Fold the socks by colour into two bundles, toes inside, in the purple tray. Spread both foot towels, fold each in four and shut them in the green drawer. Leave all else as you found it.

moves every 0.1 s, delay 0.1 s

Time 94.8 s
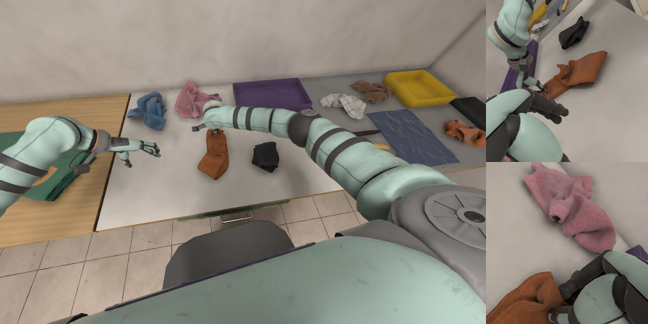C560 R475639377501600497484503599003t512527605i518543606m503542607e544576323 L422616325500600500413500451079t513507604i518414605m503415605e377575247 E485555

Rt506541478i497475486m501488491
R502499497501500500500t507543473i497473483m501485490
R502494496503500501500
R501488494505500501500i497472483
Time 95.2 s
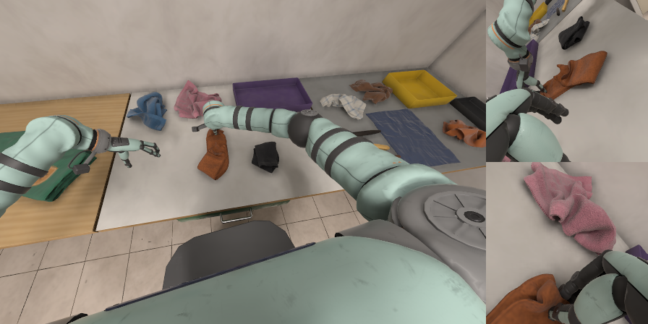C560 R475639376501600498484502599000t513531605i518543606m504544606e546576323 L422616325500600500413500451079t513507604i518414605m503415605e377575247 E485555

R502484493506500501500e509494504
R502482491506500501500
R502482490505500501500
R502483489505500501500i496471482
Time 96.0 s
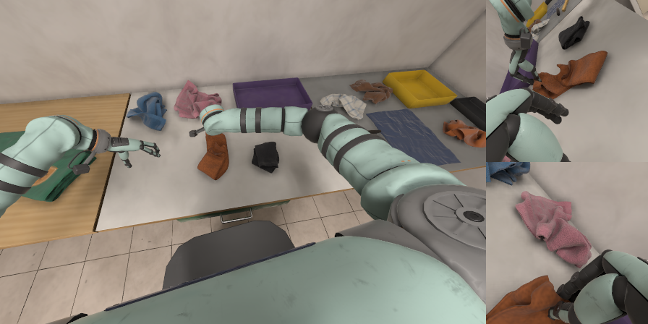C560 R476625368497599515483485597000t513531605i518542606m503543606e555574325 L422616325500600500413500451079t513507604i518414605m503415605e377575247 E485555

R503490483505499501500
R503491482506499501500
R502492481506500501500e504503499
R502493481506500501500
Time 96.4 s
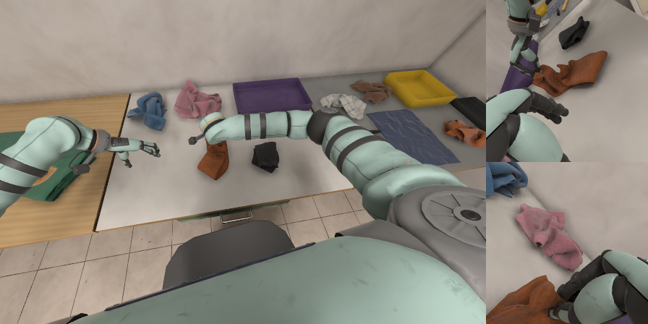C560 R476621361496597523481476595000t513531605i518542606m504543606e557575324 L422616325500600500413500451079t513507604i518414605m503415605e377575247 E485555

R502493483506499501500
R502495487504499501500
R502497493
hold
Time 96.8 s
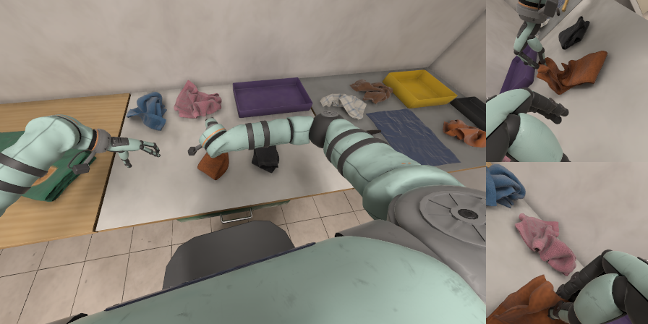C560 R476619355494595530481469593000t513531605i518542606m504544606e559577323 L422616325500600500413500451079t513507604i518414605m503415605e377575247 E485555

R501499499
hold
hold
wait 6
R502500491502500501500
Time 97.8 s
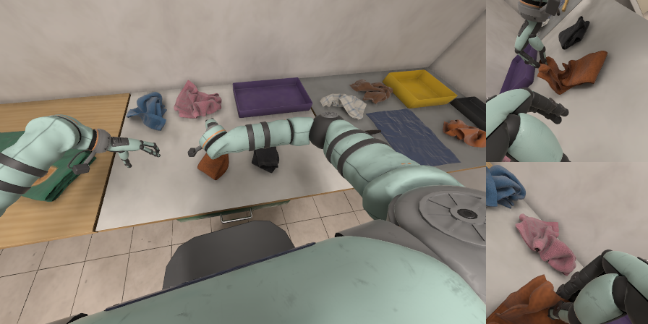C560 R476619354494595530481469593000t513531605i518542606m504544606e559578323 L422616325500600500413500451079t513507604i518414605m503415605e377575247 E485555

R502501483504499501500
R503502478506498501500
R503503476506498501500e501511494
R503505476505499501500e500511493
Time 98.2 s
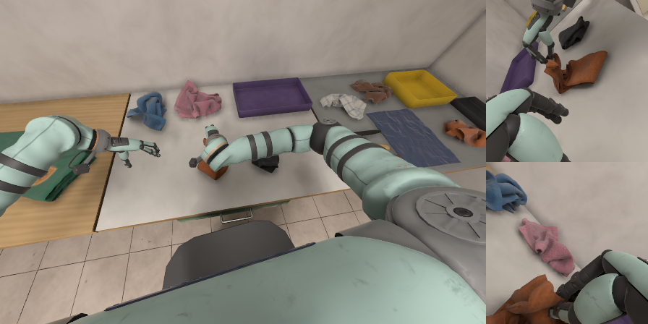C560 R477621346492593537479462590000t513531605i518542606m504544606e560583321 L422616325500600500413500451079t513507604i518414605m503415605e377575247 E485555

R503506477505499502500e500513492
R503508477505498502500e500514491
R503511478504498501500e500514491
R502513479504498501500e499513490
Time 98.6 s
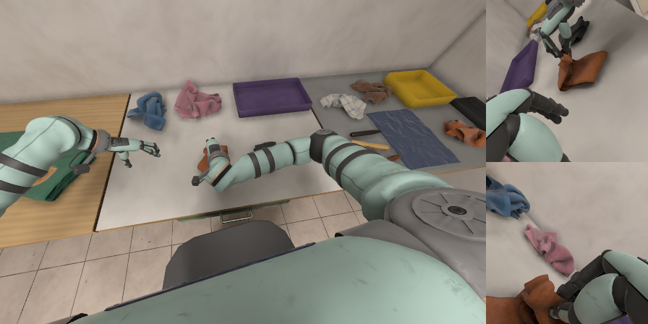C560 R478625336489589543478455587000t513531605i518542606m504544606e560589317 L422616325500600500413500451079t513507604i518414605m503415605e377575247 E485555

R502515480504499501500e498513490
R503515483504499501500
R502513485503499501500
R502507491
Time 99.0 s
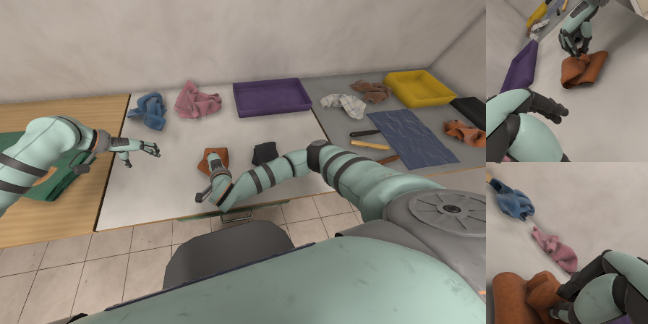C560 R478632329487587548477450584000t513531605i518542606m504544606e559595312 L422616325500600500413500451079t513507604i518414605m503415605e377575247 E485555

hold
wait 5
Rt506541474
Rt504533482i497479488m500490493
Rt501509495i499500498m499506498
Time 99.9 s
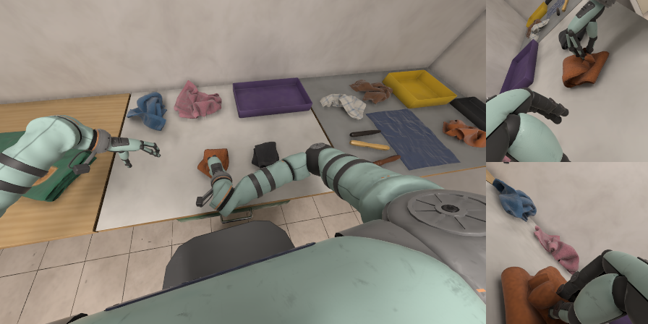C560 R478632329487587548477450584000t513531605i518542606m504544606e559595312 L422616325500600500413500451079t513507604i518414605m503415605e377575247 E485555

Rt500487500i499518501m500520500
Rt500479500i499521500m501519501
Rt501476501i499523499m501519501
Rt500487500i500512499m501508500
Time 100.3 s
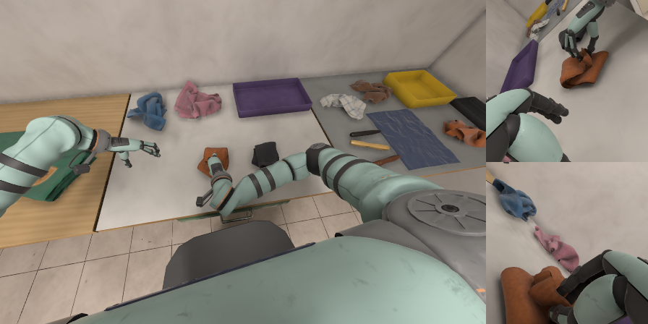C560 R478632329487587548477450584026t513520604i517559606m503560605e559595312 L422616325500600500413500451079t513507604i518414605m503415605e377575247 E485555

R501498499t500496500i500504499m500504500
Rt500501500
hold
hold
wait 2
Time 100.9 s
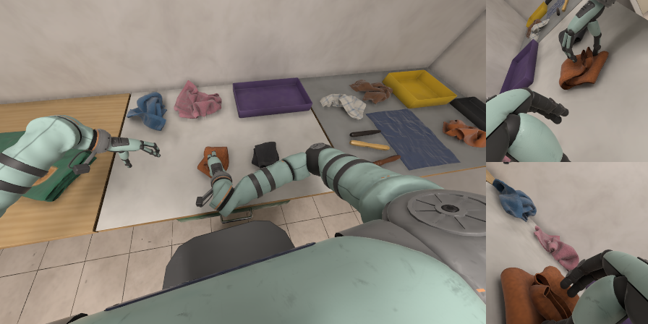C560 R478632328487587548477450584040t513513604i517566605m503566605e559595312 L422616325500600500413500451079t513507604i518414605m503415605e377575247 E485555

R501498499
hold
R501497498
hold
R502498498
R502498498
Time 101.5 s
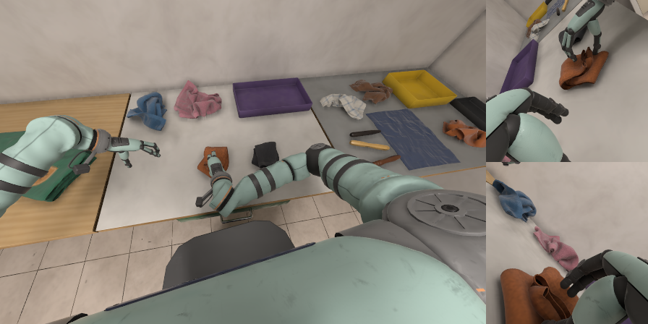C560 R478632328487587548477450584040t513513604i517566605m503566605e560595312 L422616325500600500413500451079t513507604i518414605m503415605e377575247 E485555

R501497497
R501496496
R503494493
R504492489499500500500
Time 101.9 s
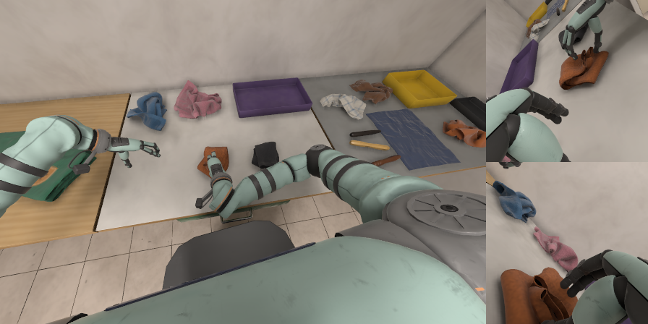C560 R479630326487587548477450584040t513513604i517566605m503566605e560596311 L422616325500600500413500451079t513507604i518414605m503415605e377575247 E485555

R505488487498500499500
R505486487498499499500e502503498
R507486493496498499500e506495505
R510486501493496498500
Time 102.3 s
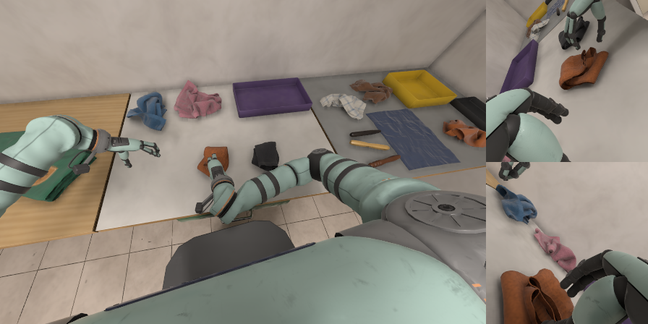C560 R481625322487589544475454585040t513513604i517566605m503566605e562597310 L422616325500600500413500451079t513507604i518414605m503415605e377575247 E485555

R513485505491493497500
R516485506490490496500
R517485506490489496500
R515486505491490496500
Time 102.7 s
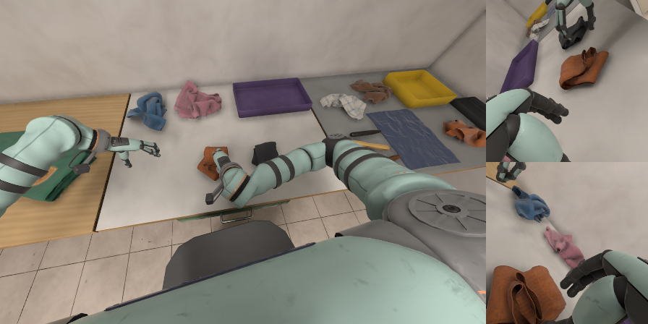C560 R487619323487595529461469587040t513513604i517566605m503566605e572586317 L422616325500600500413500451079t513507604i518414605m503415605e377575247 E485555

R509491503494494497500
R503495501498498499500e504489505
R501498499e500495503
hold
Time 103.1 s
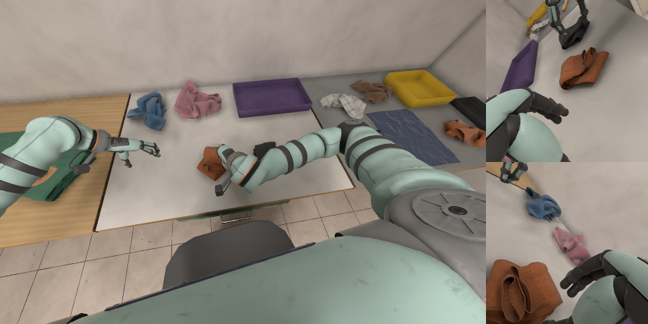C560 R489617324488597523455474586040t513513604i517566605m503566605e575579320 L422616325500600500413500451079t513507604i518414605m503415605e377575247 E485555

Rt500498500i500501500m500502500
R506498502499496500500t500492500i500507500m500508500
R512498505498492499500t500487500i500512500m500513500
R516498507497490498500t500483500i500517500m500517500
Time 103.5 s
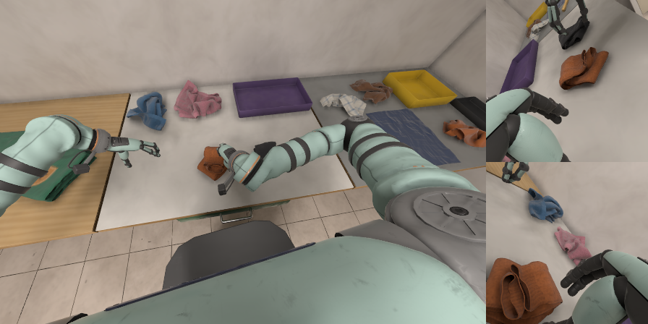C560 R491617325488597521450476583052t513507604i517572605m503572606e580575321 L422616325500600500413500451079t513507604i518414605m503415605e377575247 E485555

R518498507497488497500t500482499i500517499m500518500
R520497508496487497500
R520497509496486497500
R521497509496485497500
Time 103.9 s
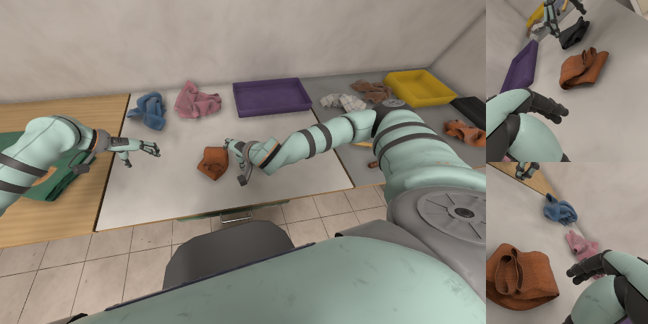C560 R499617329489599513434483573081t513490603i517589604m503589606e592563320 L422616325500600500413500451079t513507604i518414605m503415605e376575247 E485555

R522497510496485497500e525466493
R521497510497484497500e518465494
R520498509497484496500e515469494
R519498508497485496500
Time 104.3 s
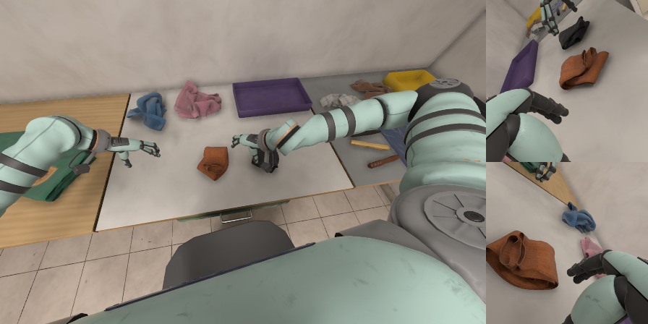C560 R509617333492599506417490555081t513490603i517589604m503590606e601549317 L422616325500600500413500451079t513507604i518414605m503415605e376575247 E485555

R518498508498485497500
R518499507498484498500
R517499507498484498500
R516499507499484498500
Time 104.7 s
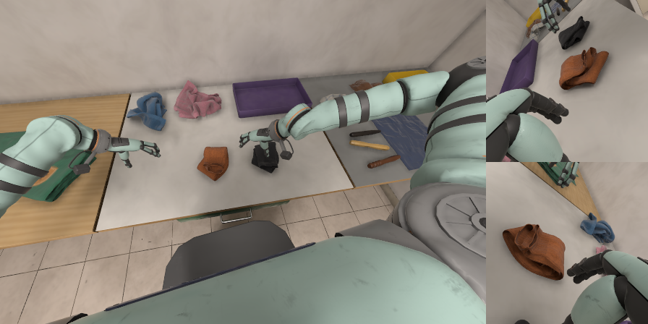C560 R517617337495600501406495535081t513490603i517589604m503590606e603537315 L422616325500600500413500451079t513507604i518414605m503415605e376575247 E485555

R516500507500484498500e487471504 Le500500501
R516501509501484497500
R515501509500484497500
R514501506499484498500
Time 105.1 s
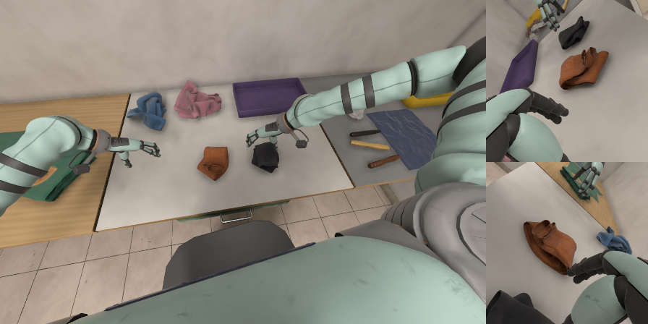C560 R524617341498600501401498512081t513490603i517589604m503590606e603532315 L422616325500600500413500451079t513507604i518414605m503415605e377575247 E485555

R514502505500484499500
R513501504500486499500
R511500504500488499500
R507500503500492499500
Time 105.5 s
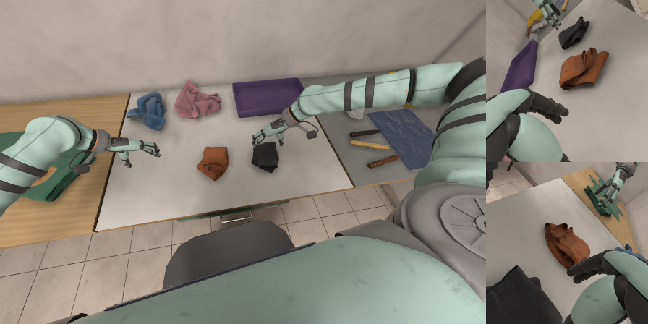C560 R529618343500600500401500490081t513490603i517589604m503590606e605538314 L421616325500600500413500451079t513507604i518414605m503415605e376575247 E485555

hold
hold
hold
hold
hold
